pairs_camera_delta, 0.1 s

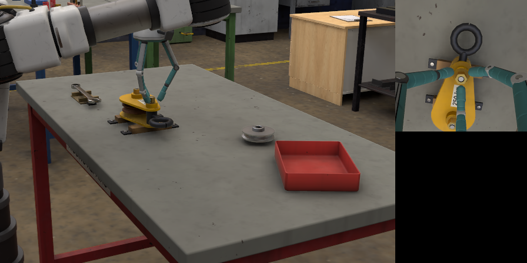R -116 -88 1618, -1 95 31, -99 3 -11, 27, tips 0 -20 200, 18 10 200, -17 10 199. Base. Camera 516, 1 -95 -31

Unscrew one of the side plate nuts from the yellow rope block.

position x=+1 y=+0 z=+0 rotation rx=-0.3 ry=+31.3 rz=+10.4 grip=-6 thumb thumb_x=+0 thumb_y=+6 thumb_z=+0 index index_x=-4 index_y=-3 index_z=+0 middle middle_x=+4 middle_y=-2 middle_z=+0
